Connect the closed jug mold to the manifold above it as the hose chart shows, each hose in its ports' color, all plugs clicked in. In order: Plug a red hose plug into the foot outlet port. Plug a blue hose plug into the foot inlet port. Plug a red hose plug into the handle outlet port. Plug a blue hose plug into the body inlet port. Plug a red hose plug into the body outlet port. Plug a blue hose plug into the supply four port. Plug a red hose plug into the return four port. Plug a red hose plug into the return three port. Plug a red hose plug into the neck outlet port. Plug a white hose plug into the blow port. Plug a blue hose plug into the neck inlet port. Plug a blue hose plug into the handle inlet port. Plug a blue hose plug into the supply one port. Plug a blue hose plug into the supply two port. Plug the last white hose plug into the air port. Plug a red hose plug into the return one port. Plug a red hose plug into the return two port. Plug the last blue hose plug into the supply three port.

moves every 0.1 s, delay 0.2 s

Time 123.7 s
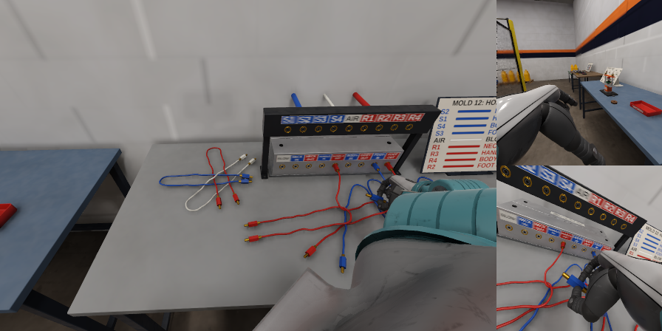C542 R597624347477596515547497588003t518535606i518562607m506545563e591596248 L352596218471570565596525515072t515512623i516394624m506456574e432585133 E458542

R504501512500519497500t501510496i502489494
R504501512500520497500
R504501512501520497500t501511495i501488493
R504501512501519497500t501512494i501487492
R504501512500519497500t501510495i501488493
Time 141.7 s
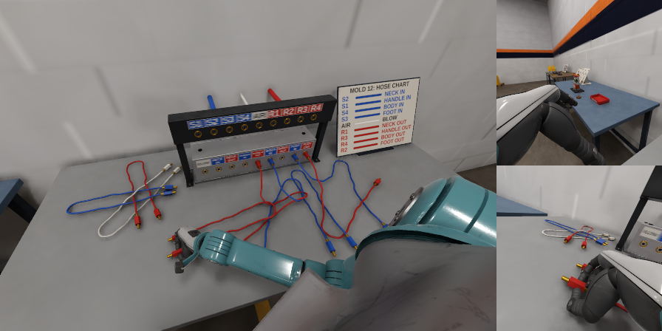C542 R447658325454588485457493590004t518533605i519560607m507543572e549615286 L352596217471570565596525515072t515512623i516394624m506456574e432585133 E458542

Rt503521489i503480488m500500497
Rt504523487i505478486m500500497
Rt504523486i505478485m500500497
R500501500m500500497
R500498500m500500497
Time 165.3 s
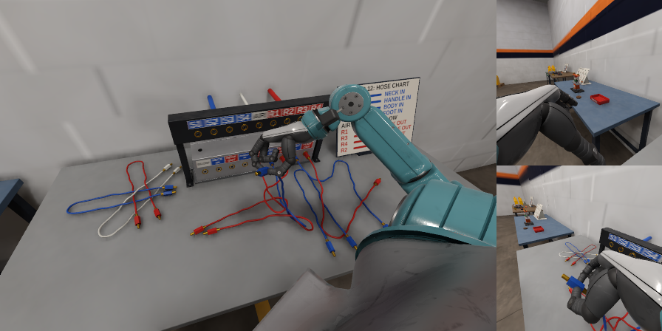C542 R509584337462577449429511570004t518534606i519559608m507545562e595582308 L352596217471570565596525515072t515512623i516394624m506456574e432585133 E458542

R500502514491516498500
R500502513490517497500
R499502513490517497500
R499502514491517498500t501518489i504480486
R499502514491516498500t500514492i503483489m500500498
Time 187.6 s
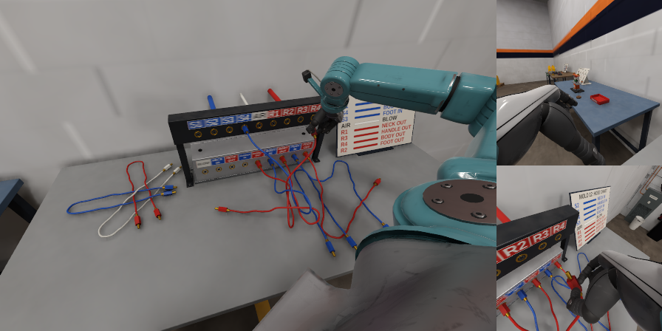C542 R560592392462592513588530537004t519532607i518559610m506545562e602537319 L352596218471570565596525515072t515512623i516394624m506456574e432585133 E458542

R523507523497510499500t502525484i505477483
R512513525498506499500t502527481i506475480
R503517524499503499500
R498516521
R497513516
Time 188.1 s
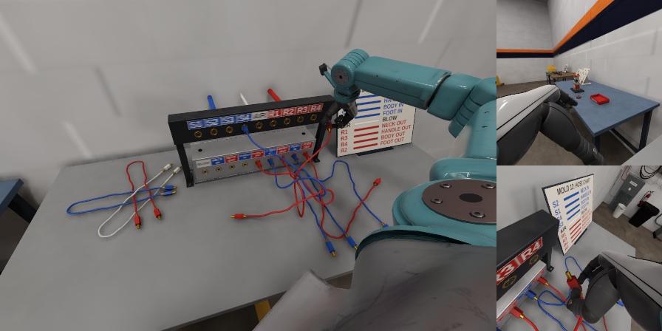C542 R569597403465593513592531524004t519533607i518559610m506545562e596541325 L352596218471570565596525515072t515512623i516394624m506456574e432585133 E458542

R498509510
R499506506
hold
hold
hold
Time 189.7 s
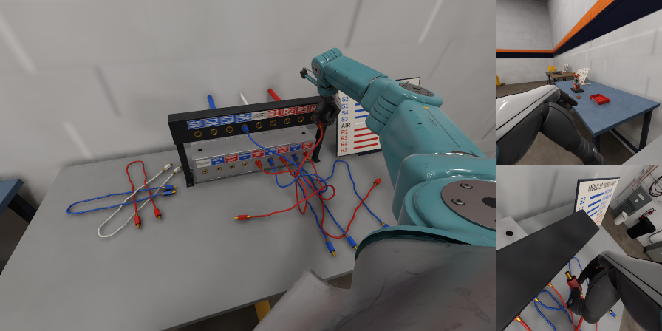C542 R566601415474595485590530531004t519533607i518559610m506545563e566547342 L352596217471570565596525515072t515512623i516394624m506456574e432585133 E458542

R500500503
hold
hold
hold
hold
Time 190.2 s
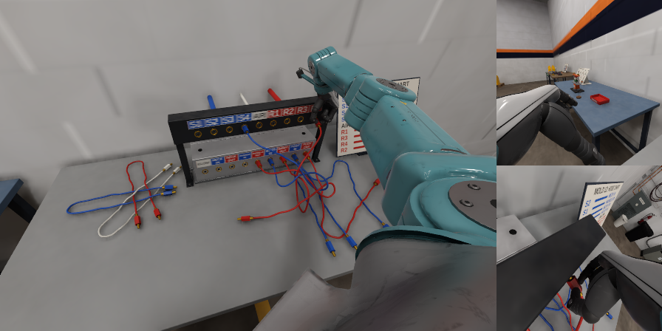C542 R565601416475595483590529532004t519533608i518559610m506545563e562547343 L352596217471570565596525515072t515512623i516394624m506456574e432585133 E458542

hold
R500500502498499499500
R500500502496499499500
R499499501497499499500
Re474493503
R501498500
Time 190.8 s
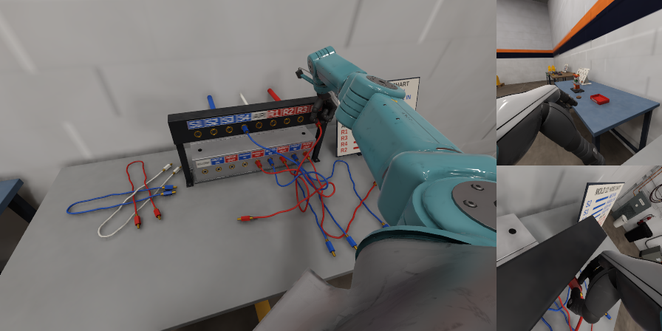C542 R565601417476595479590530531004t519533608i518559610m506545563e553545345 L352596217471570565596525515072t515512623i516394624m506456574e432585133 E458542

Re497499500
R499500500e505503501
R499500500
hold
hold
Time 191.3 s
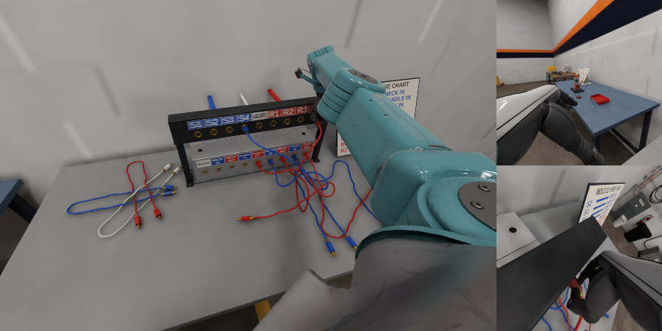C542 R565601417477595479590529531004t519533608i518559610m506545563e550544346 L352597218471570565596525515072t515512623i516394624m506456574e432585133 E458542

hold
R500500499e512502500
R500500497e524505498 B502499500
R501500495e529506497 B504497500
R500501493499500500500t503527480i506475481 B505495500
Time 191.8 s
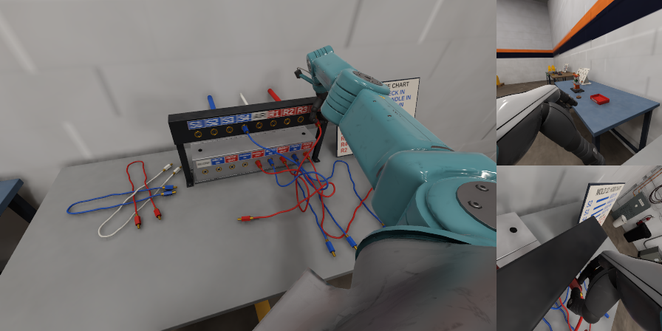C542 R565601417477595479590529531004t519533608i518559610m506545563e555546345 L352597218471570565596525515072t515512623i516394624m506456574e433585133 E458542

R499501491 B506494500
R500499489 B508492500
R500499487 B509491500
R500500487 B509491500
R499500487 B509491500
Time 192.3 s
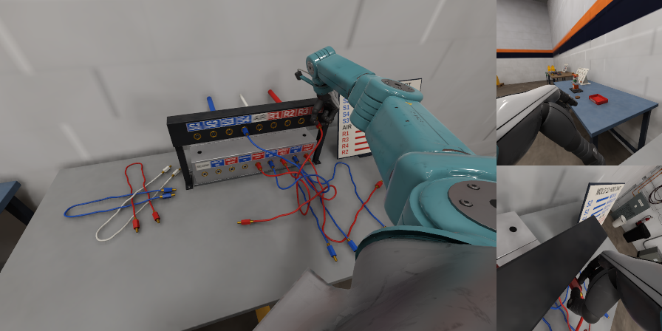C542 R565600412477595479591529531004t519533607i518559610m506545563e569547342 L352596218471570565596525515072t515512623i516394624m506456574e432585134 E458542

R499500486 B510491500
R500500487 B509492500
R500500489 B508493500
R499500490 B507493500
R500499491 B506494500
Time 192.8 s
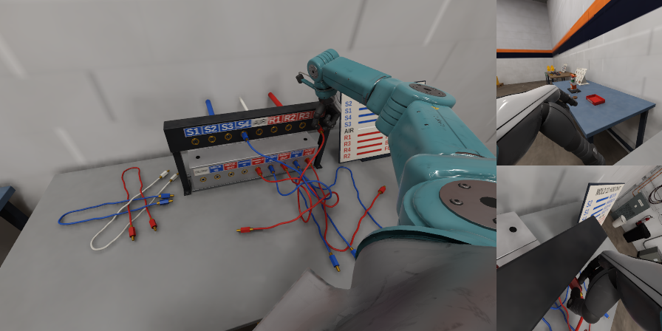C542 R564601404477595479590529531004t519533607i518559610m506545563e578547337 L352596217471570565596525515072t515512623i516394624m506456574e432585132 E458542

R500500494 B504496500
B502498500
hold
R500499499
hold
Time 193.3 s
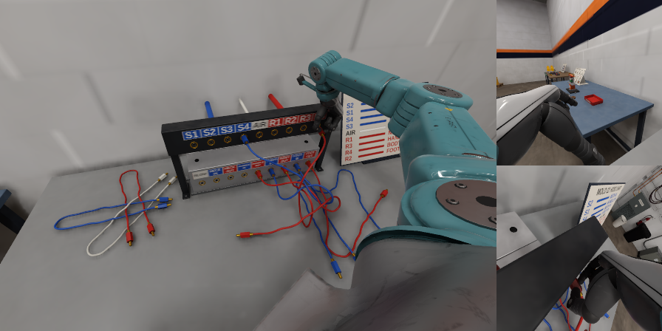C542 R564601401477595478590529531004t519533607i518559610m506545563e581547336 L352596217471570565596525515072t515512623i516394624m506456574e432585133 E458542

hold
R501500501498499499500
R502500501496499499500
R501500502497499499500
R500500503498499499500
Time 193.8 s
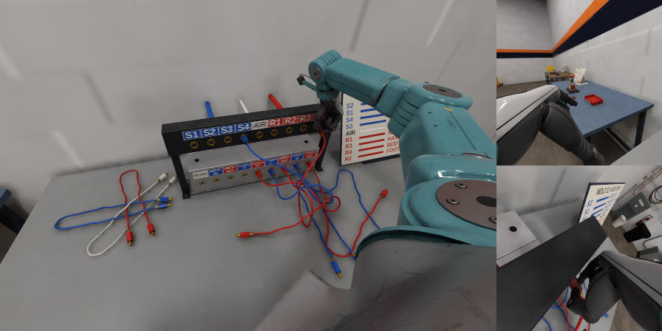C542 R564600401478595476590529531004t519533607i518559610m506545563e579547337 L352596218471570565596525515072t515512623i516394624m506456574e432585133 E458542

R500500503
R499499503
R499499503
R499499503
R500498503
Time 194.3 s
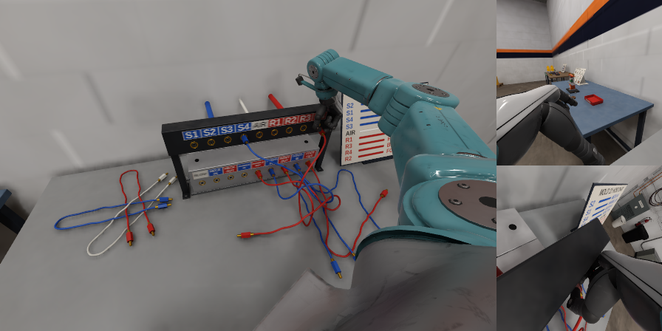C542 R564600403479594473590529531004t519533607i518559610m506545563e576547338 L352596217471570565596525515072t515512623i516394624m506456574e432585133 E458542

R501498503
R501498503
R500497503
hold
hold
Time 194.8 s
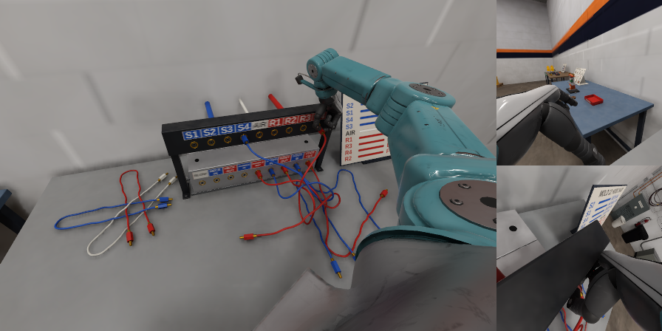C542 R565600403479594474591529531004t519533608i518559610m506545563e576547339 L352596218471570565596525515072t515512623i516394624m506456574e432585133 E458542

hold
hold
hold
R500499503503500501500
R500499502507501502500
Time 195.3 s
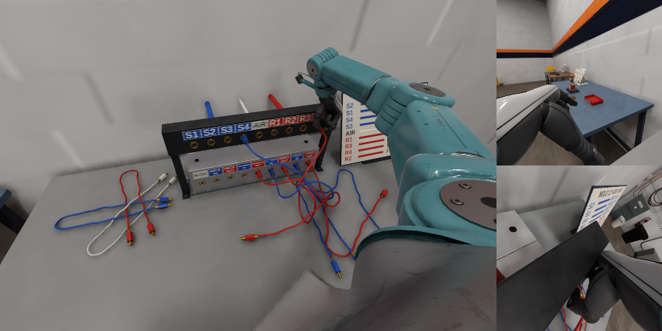C542 R565599403479594474591529531004t519533608i518559610m506545563e576547339 L352596218471570565596525515072t515512623i516394624m506456574e432585133 E458542

R500499502510503503500
R500499502511503504500
R500499502511503504500
R500499502511503503500t502527479i506475481
R499500501511504503500
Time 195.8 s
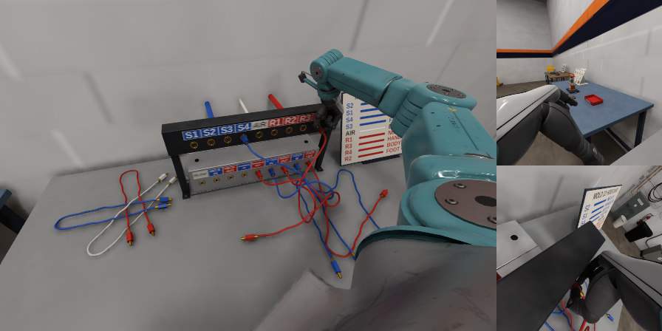C542 R564600404474596490591528532004t519533608i518559610m506545563e585546334 L352596218471570565596525515072t515512623i516394624m506456574e432585133 E458542

R499500501511504504500
R500500501511503504500
R500499501511503503500
R500500501510503503500
R500500501507502502500
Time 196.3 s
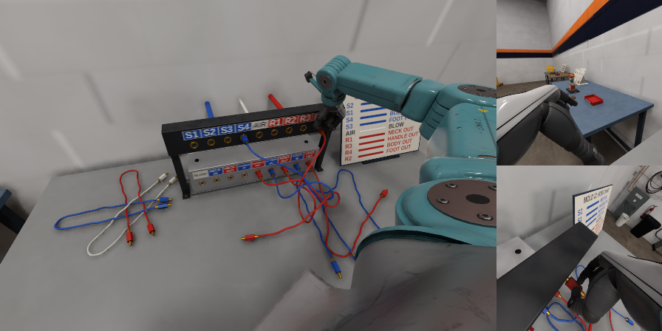C542 R564600405469595509591527532003t518534607i518560611m506545563e593543328 L352596218471570565596525515072t515512623i516394624m506456574e432585133 E458542

R500500501504501501500t503524481i507473478
hold
hold
Rt502520487i507472475
Rt501510500i505480483
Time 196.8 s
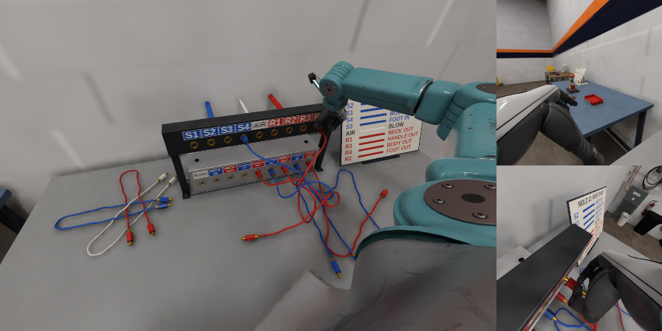C542 R564600405468593519591526532000t519540600i517560613m506545563e595542326 L352596218471570565596525515072t515512623i516394624m506456574e432585133 E458542

Rt501504508i504484489
Rt501505506
Rt499497510i502493495m500500502
Rt499496509i502493494m500500503
Rt499497508i502492493m500499503
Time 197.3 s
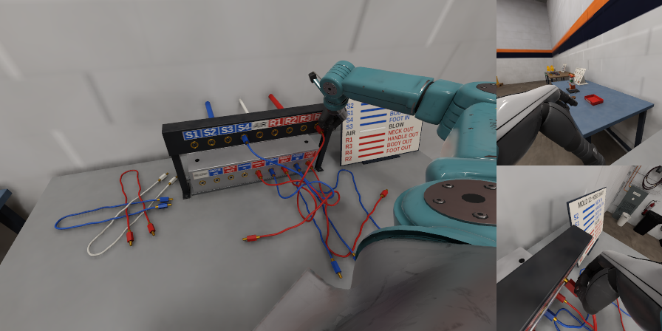C542 R564599405467593519591526532000t520555593i520547606m506545563e595542326 L352596218471570565596525515072t515512623i516394624m506456574e432585133 E458542

R500500500t499496508i502492493
Ri502493494m500500502
Rt499495509
R500501500m500500502
Rt499494509i501494495
Rt499493510i501495496m500501498
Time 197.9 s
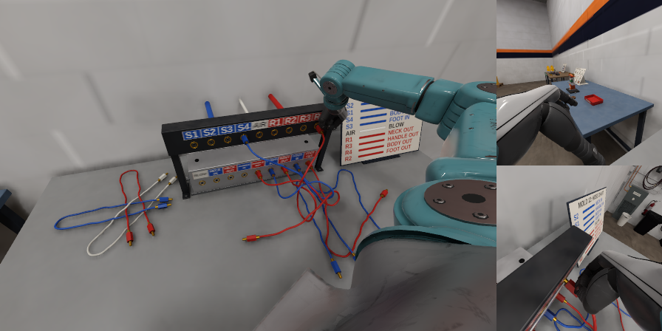C542 R564599405467593519591526532000t520555594i520548607m506544567e595542326 L352596218471570565596525515072t515512623i516394624m506456574e432585133 E458542

Rt499492509i501496496m500500498
R500500500t498488511i499501498m500500499
R500499499t497480512i498511500m500499505
R501498497t497474512i497518500m500499508
R502497494i498516500m500498505
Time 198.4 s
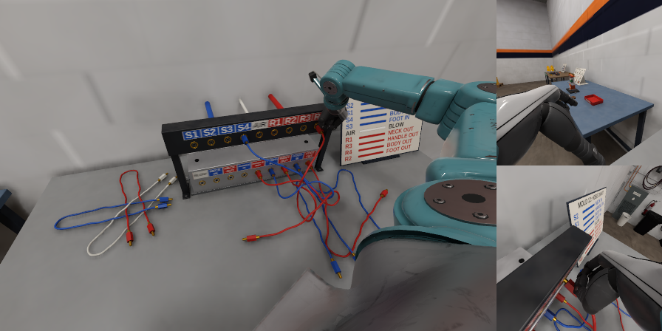C542 R564599405467593519591526532000t520552595i519551608m506544567e595542325 L352596217471570565596525515072t515512623i516394624m506456574e432585133 E458542

R502497491t499484506m500499503
R502498490t499493501m500501502
R503498489t500497500
R503499490
R502499492
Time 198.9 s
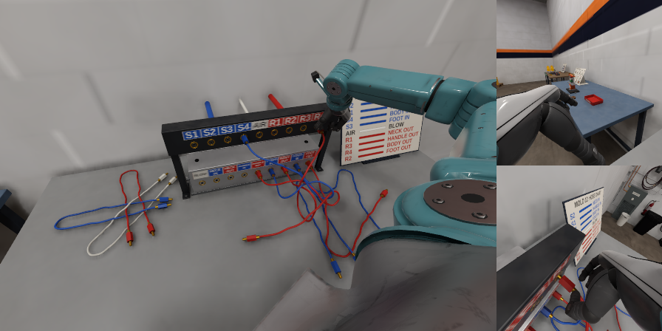C542 R566597400468593519591526532013t517527606i517567608m506543574e599540322 L352596217471570565596525515072t515512623i516394624m506456574e432585133 E458542

R501500495
R501500498
hold
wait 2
R500500500
hold
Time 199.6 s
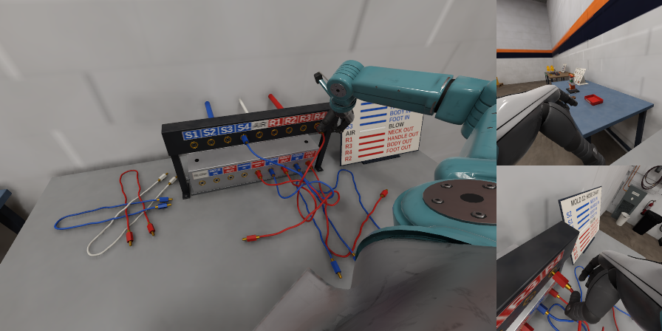C542 R566597398467593519591526532014t517527606i517567608m506544574e600539321 L352596217471570565596525515072t515512623i516394624m506456574e432585133 E458542

hold
hold
hold
R501500500
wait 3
R500501499501501501500
R499502499503503502500
R499504497505505504500
R499506497506506505500
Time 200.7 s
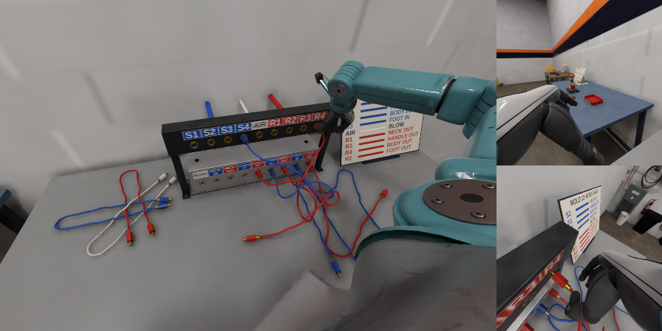C542 R566598398467592521592526530014t517527606i517567608m506544574e601538320 L352596217471570565596525515072t515512623i516394624m506456574e432585133 E458542

R499507498506506505500
R498508501506505504500
R498507504504504503500
R498506507
R498505509
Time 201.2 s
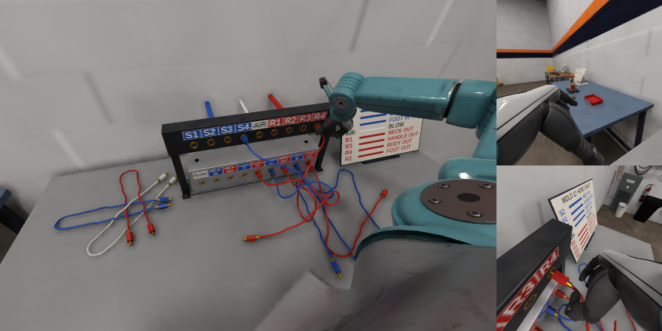C542 R565601398462586534592531524014t517527606i517567608m506544574e602537318 L352596217471570565596525515072t515512623i516394624m506456574e432585133 E458542

R498505508
R498503505
R499501503
hold
hold
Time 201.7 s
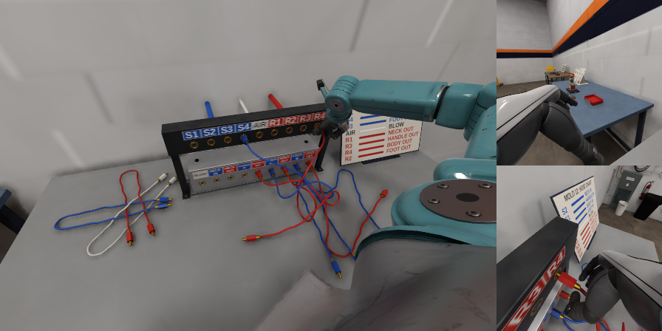C542 R564603401462586534592531524014t517527606i517567608m506544574e600539321 L352596217471570565596525515072t515512623i516394624m506456574e432585133 E458542

hold
Rt500504500i500495500
Rt500505500
Ri500494500
Ri501494500
Rt500502500i501494500
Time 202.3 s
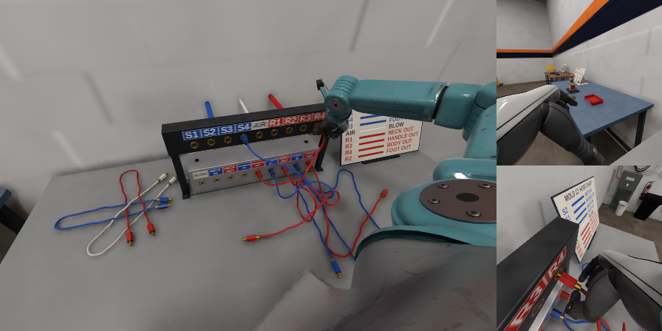C542 R564603401462586534592531524008t517530607i518563608m506544574e600539321 L352596217471570565596525515072t515512623i516394624m506456574e432585133 E458542

Rt500497500i501494500
Ri501494500
Ri501494499
Rt501506498i501495497m500500499
Rt501513495i501491493m500500497
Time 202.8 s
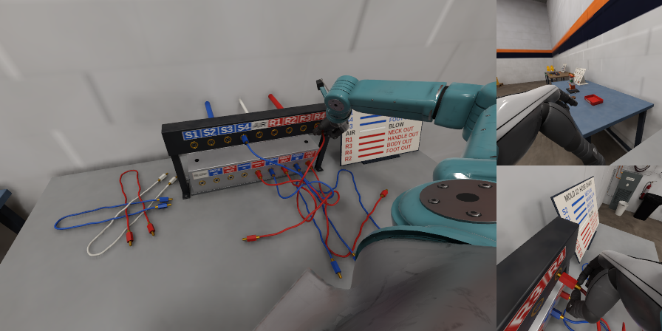C542 R564603401462586534592531524005t517528607i519554609m506544574e600539321 L352596217471570565596525515072t515512623i516394624m506456574e432585133 E458542

Rt501513495i502491493
Rt501513494i502489493m500500497
R500500501t501514493i503487492m500500497
Rt502517491i504484489m500500497
Rt502519489i504481487m500500497
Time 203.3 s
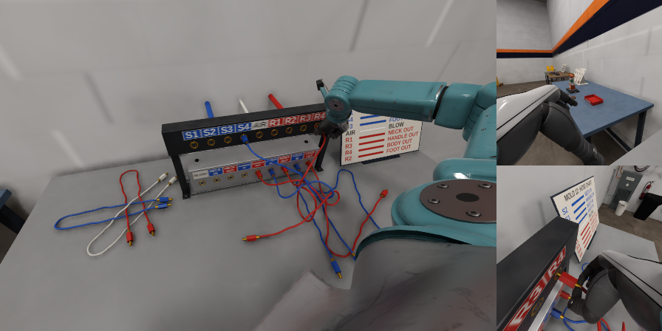C542 R564603401462586534592531524000t518535605i519553607m506544570e600539321 L352596218471570565596525515072t515512623i516394624m506456574e432585133 E458542

Rt503522486i505479484m500500497
R501499501t503524485i505477482m500500497
R501497501m500500497
R501496501m500500497
R501495501t503524484m500501498
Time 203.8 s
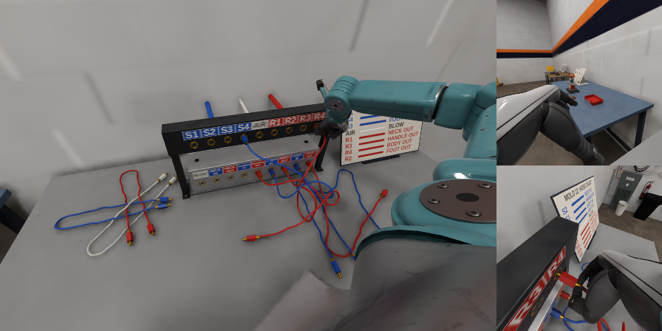C542 R564603401462586534592531524000t518536605i519552608m507544566e600539321 L352596217471570565596525515072t515512623i516394624m506456574e432585133 E458542

R501495501
R501496501
hold
hold
hold
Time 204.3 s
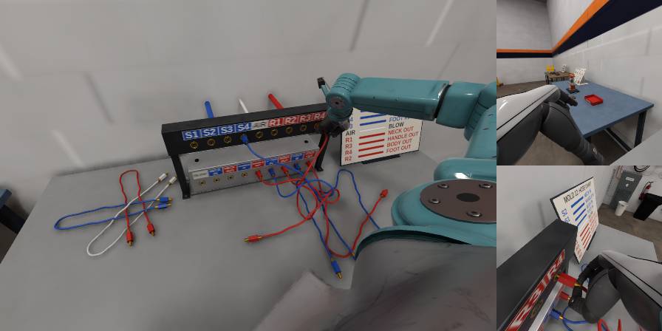C542 R565602401462586534592531524000t518536606i519553608m507545563e600539320 L352596217471570565596525515072t515512623i516394624m506456574e432585133 E458542

R500498503
R499497505
R497496507
R496496508501501501500
hold
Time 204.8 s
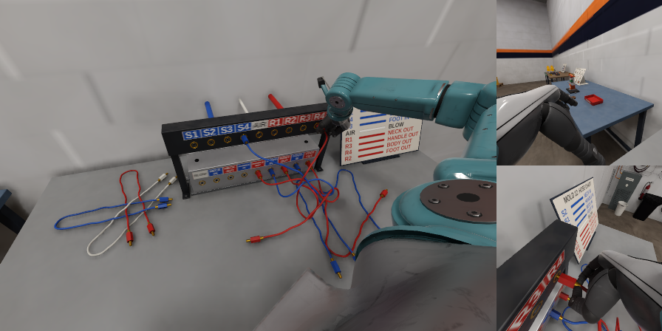C542 R565602402463587533592531523000t518536606i519553608m507545563e600539321 L352596218471570565596525515072t515512623i516394624m506456574e432585133 E458542

R497497508
R497497508501499500500
hold
hold
R496497510500500504500
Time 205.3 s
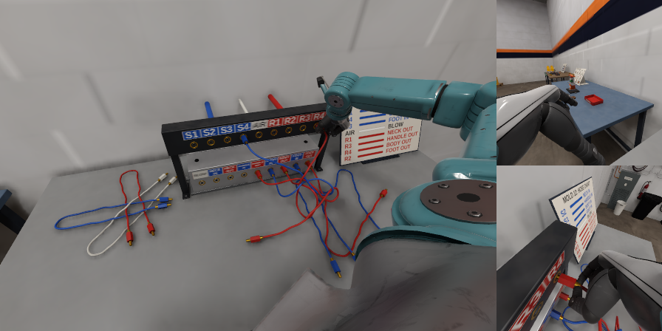C542 R565601402463587533592531522000t518536605i519553608m507545563e599540322 L352596218471570565596525515072t515512623i516394624m506456574e432585133 E458542

R495496511500500505500
R494495512502500499500
R493495514503500494500
R493495515502499500500
R493496516500499508500
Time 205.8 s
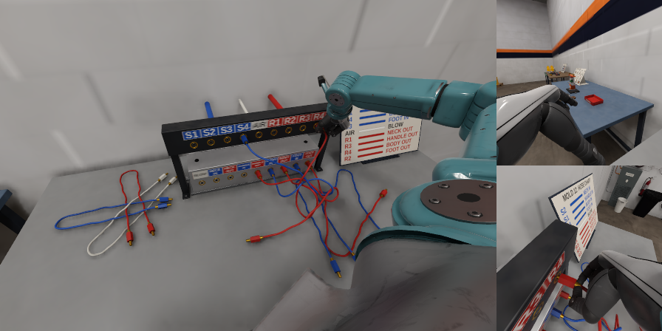C542 R564601403464587533593530521000t518536605i519553608m507545563e598540323 L352596218471570565596525515072t515512623i516394624m506456574e432585134 E458542

R493496516501499503500
R492495516504499494500
R492495515503499496500
R494495512501500502500i506476480m500500499
R495494511501499504500
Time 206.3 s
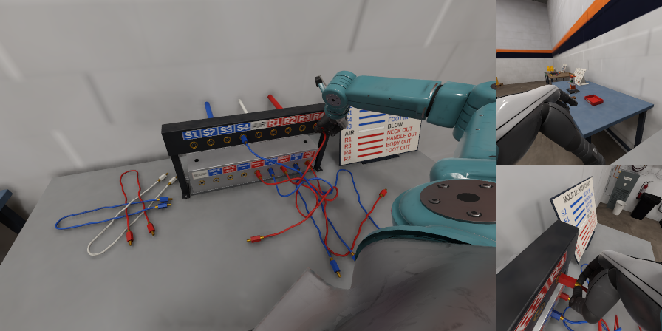C542 R564602404466588534594528522000t518536606i519553608m507545563e597541324 L352596218471570565596525515072t515512623i516394624m506456574e432585133 E458542

R495494510
hold
hold
hold
R498498505501500501500t503522486i505479483m500500501
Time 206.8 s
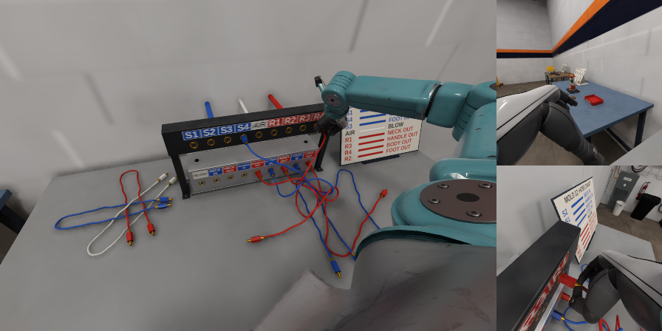C542 R564602404464587533593531521000t518536606i519553608m507545562e598541323 L352596218471570565596526515072t515512623i516394624m506456574e432585133 E458542

R501500500500500500500t501510495i502492493m500500502
R501501500t500495500i499510499m500499507
Rt499489501i498516500m500499510
R501499499t500489500i498516500
R501499497t500489501i499509500m500500505
R502498493t500496501i500502500
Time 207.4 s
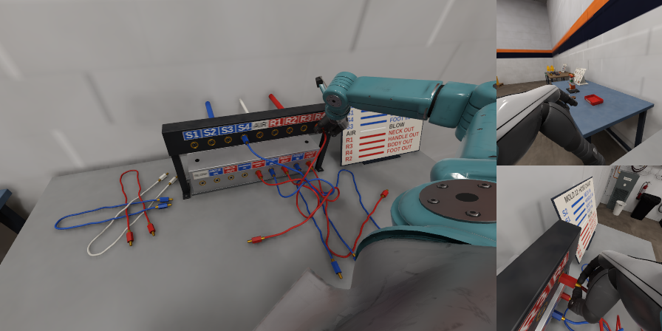C542 R565602403464587533593531521009t517529606i518565608m507543571e599540322 L352596218471570565596525515072t515512623i516394624m506456574e432585133 E458542

R504495486t500500501
R506489477t500502500
R508484469
R510480465
R510478466e518486471
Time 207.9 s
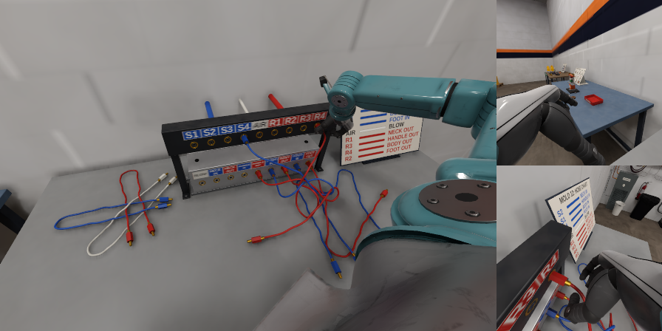C542 R566598395464587533593530521017t517524607i517569608m507543574e604535315 L352596217471570565596525515072t515512623i516394624m506456574e432585133 E458542

R507483474
R504489483
R502495492
hold
hold
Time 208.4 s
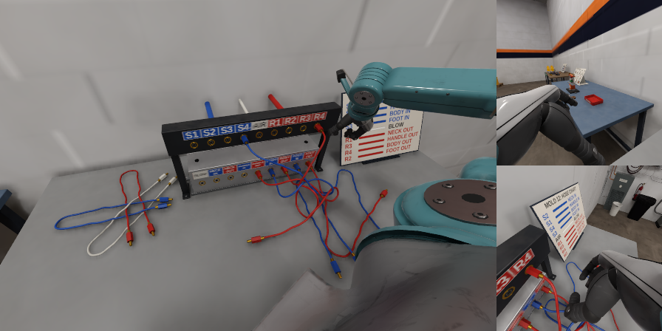C542 R570590381464587533593530521016t517525607i517569608m507543574e610530305 L352597218471570565596525515072t515512623i516394624m506456574e432585133 E458542

hold
B496501503
B485503513
B471506527
B458508538
B449509545
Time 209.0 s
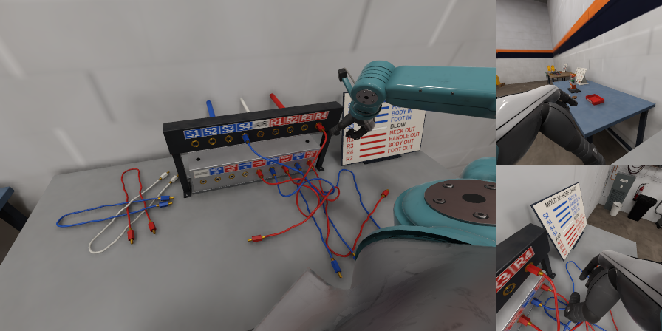C542 R570590381464587533593531521016t517525607i517569608m507543574e610530304 L352597217471571565596525515072t515512623i516394624m506456574e433585132 E458542

B445510548
B448509546
B456508539
B468506529
B483503516
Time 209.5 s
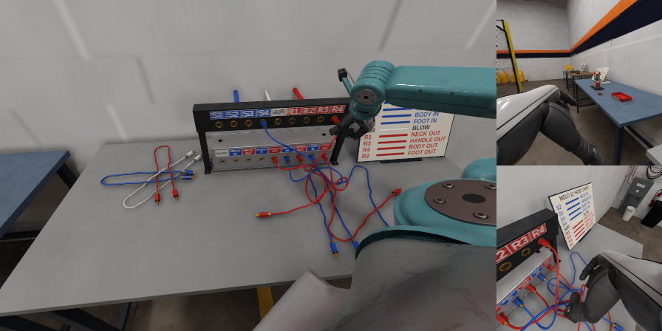C542 R570590382464587533593531521016t517525607i517569608m507543574e610530306 L352596218471570565596525515072t515512623i516394624m506456574e432585133 E458542

hold
hold
hold
hold
hold
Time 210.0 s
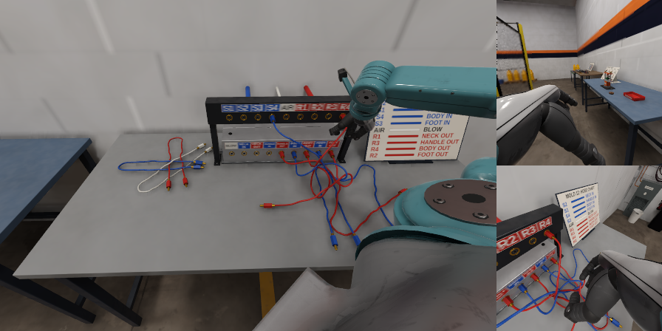C542 R570590381464587533593531521016t517525607i517569608m507543574e610530304 L352597217471570565596525515072t515512623i516394624m506456574e432585132 E458542

hold
hold
R496500501500498500500i500498500
R492500502500496499500t500506498i501493498m500500498
R484502504501492498500t500501499i500498499m499500500
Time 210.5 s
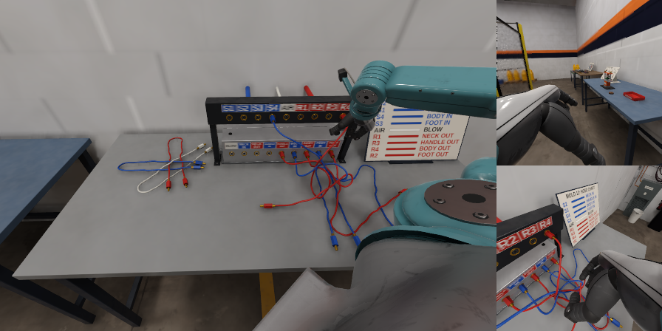C542 R570590381464587533593531522016t517525607i517569608m507543574e610530305 L352596218471570565596525515072t515512623i516394624m506456574e432585133 E458542

R476503506501487498500t501507498i501493498m500500499
R468503506501484498500t500498501i499503501m500500502
R465504506501483497500m500500501
R463505505501482497500
R462506504501481498500
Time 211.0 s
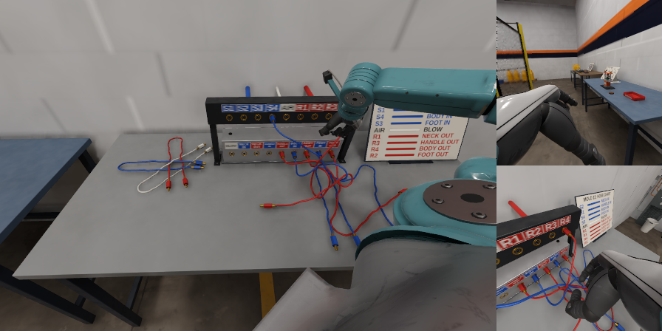C542 R558591384460588526587527541010t517529605i518565607m506543574e606533312 L352596218471570565596525515072t515512623i516394624m506456574e432585133 E458542

R461507502501481499500
R460507500501481500500
R460508498501481500500
R460509496501481500500
R460510494501482500500
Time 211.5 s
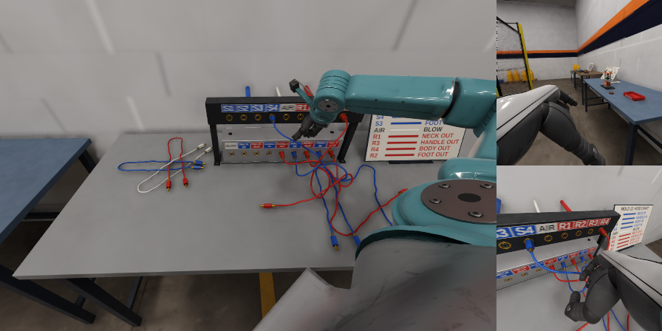C542 R537595385456589513568524569014t517526606i517568607m506543574e600539321 L352596218471570565596525515072t515512623i516394624m506456574e432585133 E458542

R460511492501482501500
R461511490501481502500
R462511489502481503500
R462512487502482504500
R463513486502482504500
